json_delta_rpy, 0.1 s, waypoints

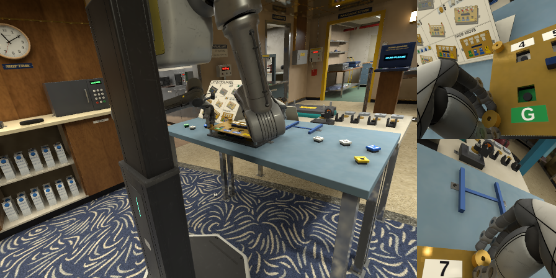R 499 -119 915, 0 1 -100, 89 -46 -1, 19, tips 15 31 134, 27 67 135, 6 65 135, -11 47 60. L 337 174 915, 0 -2 -100, -88 -47 1, 21, tips 15 -32 134, 26 -69 135, 6 -69 135, -11 -43 71. Base. Camera -352 -622 1196, 61 72 -33, 74 -66 -9

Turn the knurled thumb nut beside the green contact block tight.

{"right": {"position": {"x": 0.5, "y": 2.3, "z": 0.2}, "rotation": {"roll": -0.8, "pitch": -0.3, "yaw": -8.9}, "grip": 0.17, "thumb": {"thumb_x": 0.4, "thumb_y": 1.2, "thumb_z": -0.4}, "index": {"index_x": -0.3, "index_y": -0.2, "index_z": -0.2}, "middle": {"middle_x": 0.1, "middle_y": -0.8, "middle_z": -0.5}, "ring": {"ring_x": 0.0, "ring_y": -1.5, "ring_z": 0.2}}, "left": {"position": {"x": 1.4, "y": 1.0, "z": -0.3}, "rotation": {"roll": 1.0, "pitch": -0.1, "yaw": 9.2}, "grip": 0.12, "thumb": {"thumb_x": 0.6, "thumb_y": -3.2, "thumb_z": -0.2}, "index": {"index_x": -0.6, "index_y": 2.8, "index_z": -0.1}, "middle": {"middle_x": 0.0, "middle_y": 2.7, "middle_z": -0.1}, "ring": {"ring_x": 0.0, "ring_y": 0.0, "ring_z": -0.6}}, "base": {"forward": 0.2, "left": 0.0, "turn_left": -0.1}}
